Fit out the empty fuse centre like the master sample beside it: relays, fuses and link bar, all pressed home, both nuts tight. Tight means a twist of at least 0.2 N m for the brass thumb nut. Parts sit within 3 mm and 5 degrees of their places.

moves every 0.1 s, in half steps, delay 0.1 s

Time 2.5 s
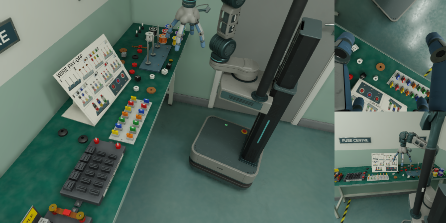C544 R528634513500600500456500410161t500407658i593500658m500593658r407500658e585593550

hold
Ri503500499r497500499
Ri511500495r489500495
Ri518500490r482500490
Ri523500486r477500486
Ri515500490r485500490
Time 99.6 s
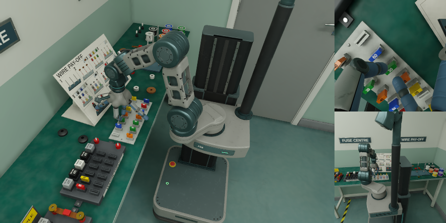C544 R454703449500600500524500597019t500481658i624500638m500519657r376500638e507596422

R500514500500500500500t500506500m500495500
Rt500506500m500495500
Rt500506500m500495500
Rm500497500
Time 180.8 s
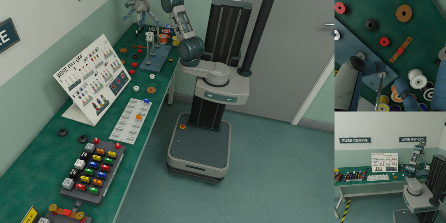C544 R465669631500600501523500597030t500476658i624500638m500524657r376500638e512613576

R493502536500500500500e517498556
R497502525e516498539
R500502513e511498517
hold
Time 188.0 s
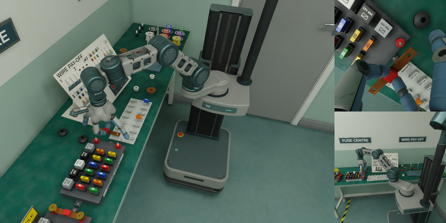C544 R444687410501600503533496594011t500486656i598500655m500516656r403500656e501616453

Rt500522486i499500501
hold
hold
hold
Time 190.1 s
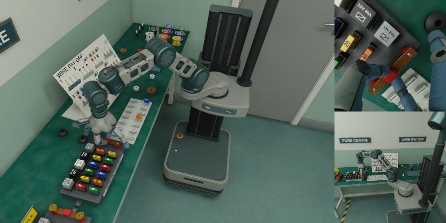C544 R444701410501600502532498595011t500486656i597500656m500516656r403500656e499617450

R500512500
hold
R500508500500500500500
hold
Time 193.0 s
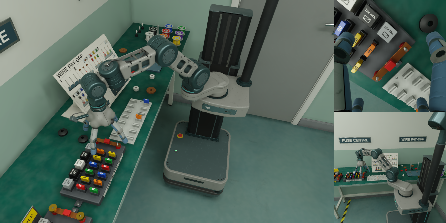C544 R443692410501600502532498595161t500407658i593500658m500593658r406500657e500615451

Re513500482
Re515502477
Re515506477
Re516510479
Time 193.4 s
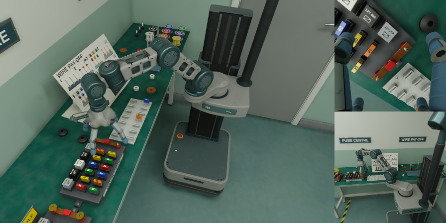C544 R443692410501600502532498595161t500407658i593500657m500593657r406500657e502615448

Re515512480
Re515514480
R500500500e514520479
R502500506500496500500t500506500i494500500m500494500r506500500e513514487
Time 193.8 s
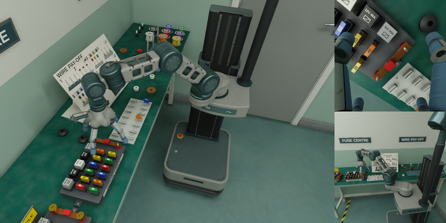C544 R443692410501600501532498595161t500407658i593500657m500593657r406500657e505618444

R516502539500478500500t500512500i488500500m500488500r512500500e528480513
R529500577501456502500t500511500i488500500m500488500r512500500e542446536
R540500604500440500500t500511500i489500500m500489500r511500500e551436551
R545502616500432500500t500511500i489500500m500489500r511500500
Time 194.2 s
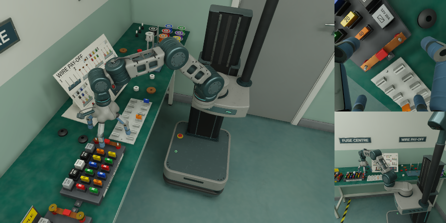C544 R447692420500600502511498599144t500419658i582500658m500582658r418500658e511614446

R547502622500428500500t500511500i489500500m500489500r511500500
R548502623502428499500t500511500i489500500m500489500r511500500
R548502623502428499500t500511500i489500500m500489500r511500500
R545504623502428499500t500511500i489500500m500489500r511500500
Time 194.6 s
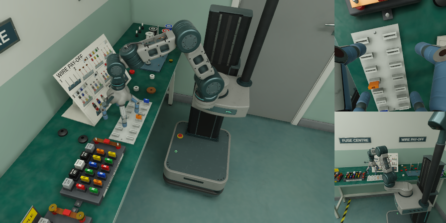C544 R457693445499600501460499592118t500432658i569500658m500569658r430500658e522603458

R545502623502428499500t500511500i489500500m500489500r511500500
R545502623502428499500t500511500i489500500m500489500r511500500
R546502624500428497500t500512500i489500500m500489500r511500500
R546502624500428497500t500512500i488500500m500488500r512500500
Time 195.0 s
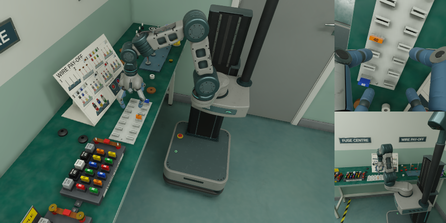C544 R467694471498600500419498559091t500446658i557500658m500557658r443500658e532597468

R546502624502428499500t500513500i488500500m500488500r512500500
R545504623502428499500t500513499i487500499m500487499r512500499
R545504623503428497500t500513499i487500499m500487499r513500499
R544502624503428497500t500511500i487500500m500487500r513500500
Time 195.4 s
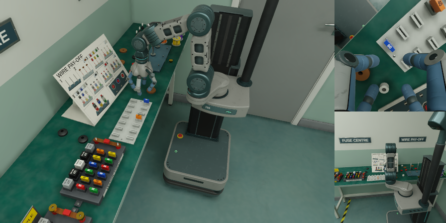C544 R477694497498600499401499511061t500462658i543500658m500542658r457500658e537594475

R545502626502428499500t500505500i488500500m500488500r512500500
R546502624500428497500t500504500i495500500m500495500r505500500
R546502624500428497500i495500500m500495500r505500500
R545502623502428499500t500505499i494500498m500494498r506500498
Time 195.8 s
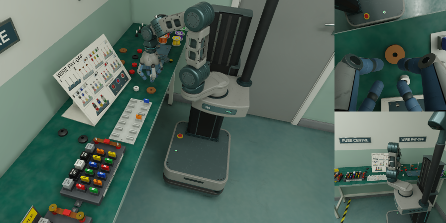C544 R487695522499600499408499460041t500471657i531500658m500531658r468500657e536594482

R544502618503432500500t500501500i498500500m500498500r503500500
R541502611503436500500t500499500
R533502592502444499500
R527502571502456499500
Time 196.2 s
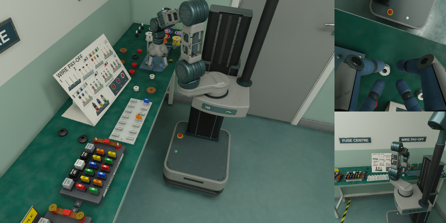C544 R496695546499600499437499422037t500472657i528500657m500528657r472500657e532594494

R514500540502476499500
R506500513
hold
hold
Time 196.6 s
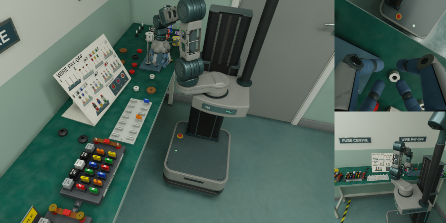C544 R498696554500600499450499414038t500471657i529500657m500528657r471500657e530594500

hold
B500500499
B500500492
B500500478
B500500461
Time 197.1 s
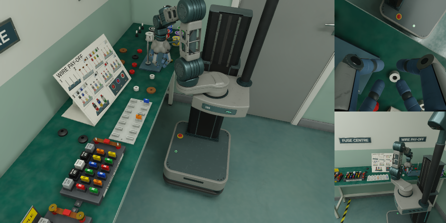C544 R499696554500600500449500414038t500471657i529500657m500528657r471500657e530594500

B500500447
R501500502 B500500438
B501500432
B501500430
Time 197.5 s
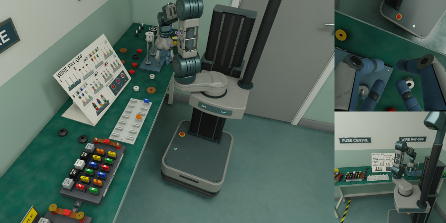C544 R505696565500600500437500422038t500471657i529500657m500528657r471500657e528594508

B500500431
B500500437
B500500446
B500500459
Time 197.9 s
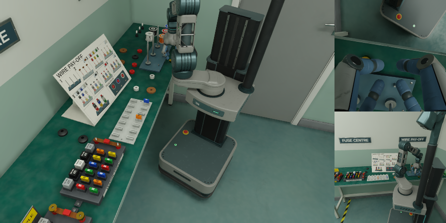C544 R517696580500600500422500437038t500471657i529500657m500528657r471500657e527594518

B500500473
B500500489
R499500498
hold
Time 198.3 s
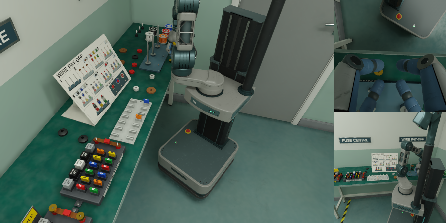C544 R522696585500600500417500445038t500471657i529500657m500528657r471500657e527594523

hold
hold
hold
R488526520
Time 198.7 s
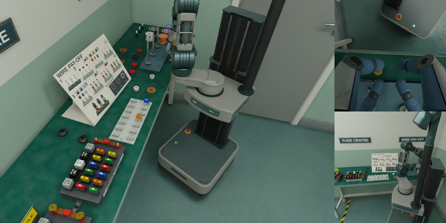C544 R522696584500600500417500444038t500471657i529500657m500528657r471500657e527594523

R476552540500502500500
R471566547
R476566537
R485558523
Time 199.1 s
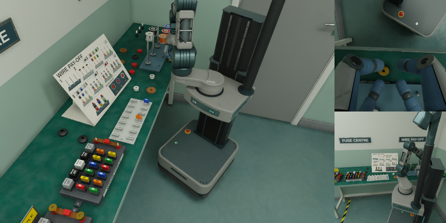C544 R518704591500600499416500445038t500471657i529500657m500528657r471500657e525596534

R493546511
R498526501
hold
hold
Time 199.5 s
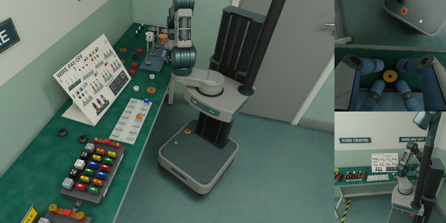C544 R516713594500600500416500445038t500471657i528500657m500528657r472500657e524599542

R502502499t500504500i496500500m500496500r504500500
R502498499
Rt500504500i495500500m500495500
Rt500504500i495500500m500495500r504500500
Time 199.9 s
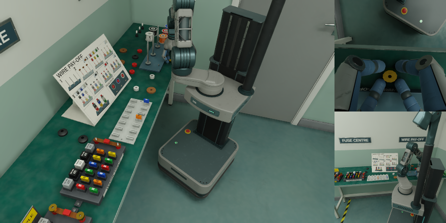C544 R516713594500600500416500445032t500475657i525500657m500525657r475500657e524599542

Rt500504500i495500500m500495500r504500500
Rt500504500i495500500m500495500r504500500
Rt500504500i495500500m500495500r504500500
R497496497t500501500i499500500m500499500r501500500
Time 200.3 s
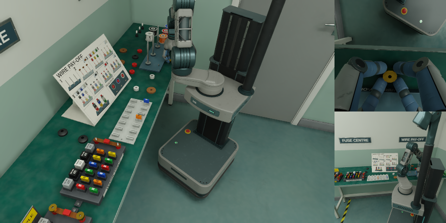C544 R516713594500600500416500445023t500478658i521500658m500521658r478500658e524599542

R491470482500492500500t500506497i490500495m500490495r510500495
R480446459500482500500t500512493i481500489m500480489r520500489
R465450425500468500500t500516491i475500485m500475485r525500486
R454472398500456500500
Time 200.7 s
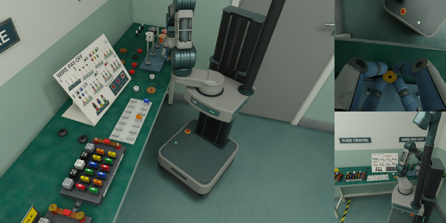C544 R513706588500600500422500438020t500480656i519500657m500519657r480500657e524597535

R447484383500448500500i477500487r523500487
R447486381500448500500
R446486382497448500500
R446486382497448500500
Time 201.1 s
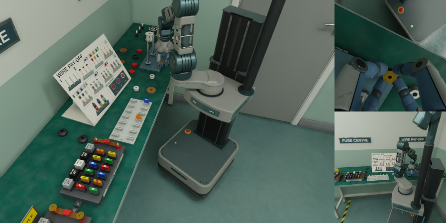C544 R503702564500600501449500414019t500481656i519500657m500519657r480500657e524594513

R446486382498448501500e514500412
R446486382498448501500e514500419
R446486382500448500500e517500429
R445486385500448500500
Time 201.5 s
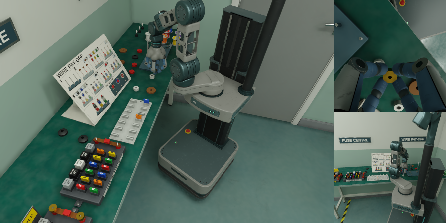C544 R491699539500600500485500401019t500481656i519500657m500519657r480500657e527593495

R446488382500448500500
R446486382498448501500
R447486383497448500500
R447486383497446500500
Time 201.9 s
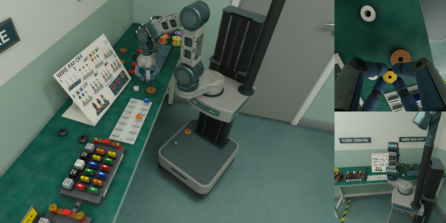C544 R479696515500600500523500403019t500481656i519500657m500519657r480500657e532593484

R444486383498446501500
R446486382498448501500
R446486382498448501500
R447488383498448501500
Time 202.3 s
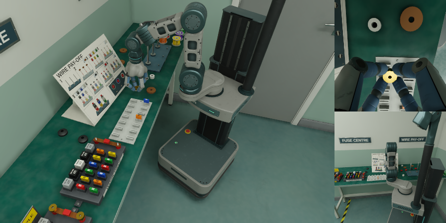C544 R468694490500600500558500419019t500481656i519500657m500519657r480500657e531594480

R445488385498448501500
R444486383500448500500
R444486383498448501500
R446486382498448501500
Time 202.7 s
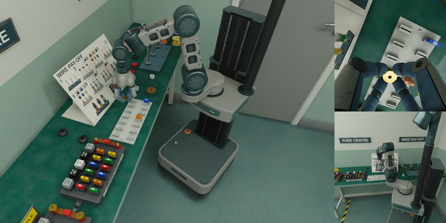C544 R456691465501600501584500446019t500481656i519500657m500519657r480500657e523595474

R447486383498448501500
R445486385498448501500
R445488385498448501500
R445488385498448501500
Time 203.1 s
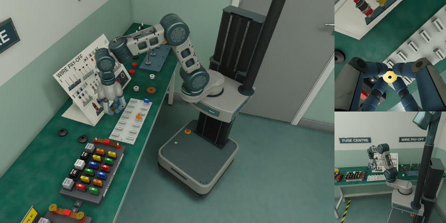C544 R445688440500600500598500482019t500481656i519500657m500519657r480500657e511600466

R448488388498450501500
R450490397498454501500
R460502422498466501500
R472516446498476501500
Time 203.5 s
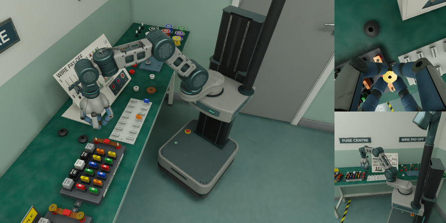C544 R435686418501600501599499517019t500481656i519500657m500519657r480500657e498612455

R484514474498488501500
R492508491t500513494
hold
R500500500498500501500
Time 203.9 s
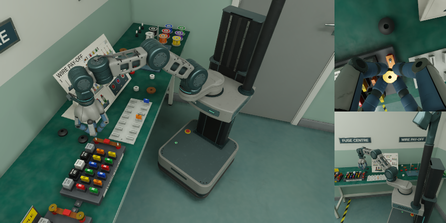C544 R432688412500600500597500525019t500480656i519500657m500519657r480500657e493619450

hold
hold
hold
R498518504
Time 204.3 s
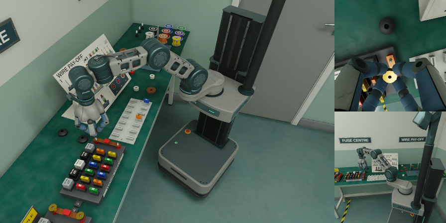C544 R432688412500600500597500525019t500480656i519500657m500519657r480500657e493618451

R497534505
R497540505
R497532505
R498520504
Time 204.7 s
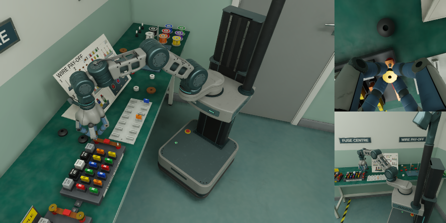C544 R432695413500600500597500525019t500480656i519500657m500519657r480500657e493619451

R498510501
hold
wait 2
R502500499
R500502497
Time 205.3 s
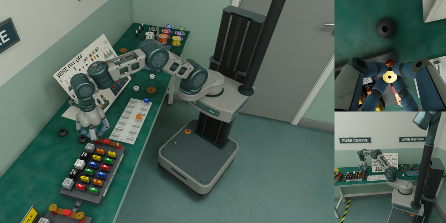C544 R431697414500600500597500525019t500480656i519500657m500519657r480500657e492619451

R500506497
R500508500
R500510500
R500510500
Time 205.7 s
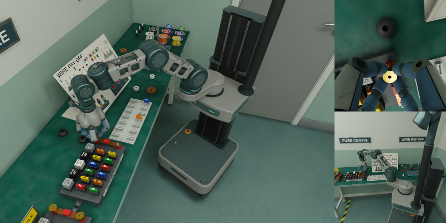C544 R431698413500600500597500525019t500480656i519500657m500519657r480500657e492620451

R500512500
R500514500
hold
hold
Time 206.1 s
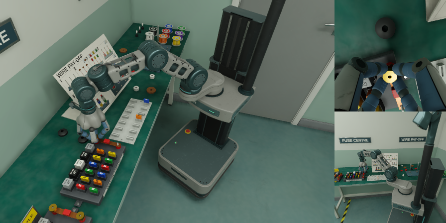C544 R431701413500600500597500525019t500480656i519500657m500519657r480500656e492620450

hold
R500502500500546500500
R500502500500592500500e508508488
R500502500500614500500
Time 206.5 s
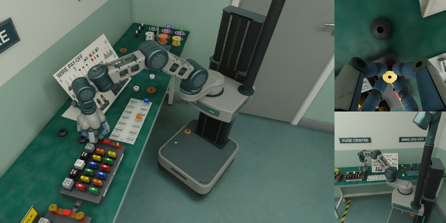C544 R431701413500600500600500504019t500480656i519500657m500519657r480500656e492620450

R499502498500616500500
R499502498500616500500
R500502500500614500500
R500502500500614500500
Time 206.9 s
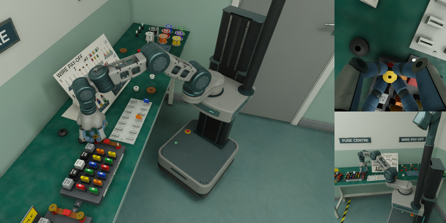C544 R432701413500600500570500429019t500480656i519500657m500519657r480500656e493622448

R498502501500616500500
R498502501500616500500
R498502501499614498500
R498502501499614498500
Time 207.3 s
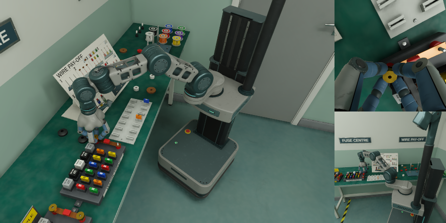C544 R432701413500600500495500400019t500480656i519500657m500519657r480500656e494623447

R498502501500614500500e507514489
R498502501500614500500
R501502502500616500500
R500502503499616498500
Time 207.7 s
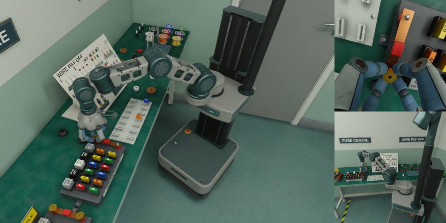C544 R431701413500600500423499436019t500480656i519500657m500519657r480500656e495625445

R501502502499614498500
R501502502502614499500
R501502502502614499500
R501502502500614500500
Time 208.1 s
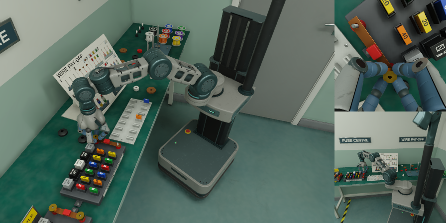C544 R431701413500600500401500513019t500480656i519500657m500519657r480500656e496626445

R501502502500614500500
R501502502500614500500e505514493
R501502502499614498500
R501502502500614500500
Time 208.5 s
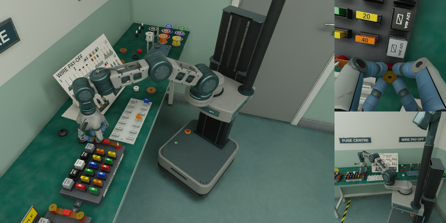C544 R431701413500600500442500582019t500480656i519500657m500519657r480500656e496628444

R501502502500614500500
R502502499500614500500
R502502499500614500500
R500502500500614500500
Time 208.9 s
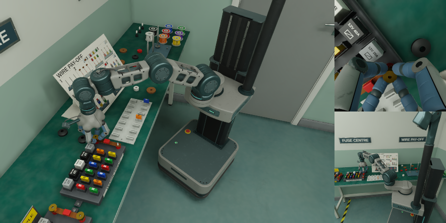C544 R431701413500600500521500598019t500480656i519500657m500519657r480500656e497630443

R500502500500608500500t500510495i482500490m499482490r518500491
R500500500500568500500t500504498i494500497m500494497r506500497
R500498500500518500500t500499500i501500500m500501500r499500500
R500492500500460500500t500497500i503500500m500503500r497500500e502504499
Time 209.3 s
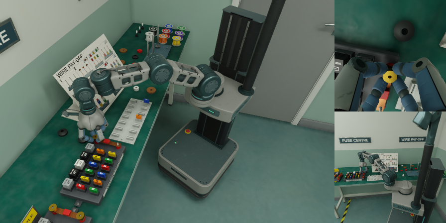C544 R431701413500600500573500568021t500480657i519500657m500520657r480500657e497631443

R500486500500414500500t500497500r497500500
R502488499500390500500
R500496500500386500500i501500500r499500500
R498500501500386500500
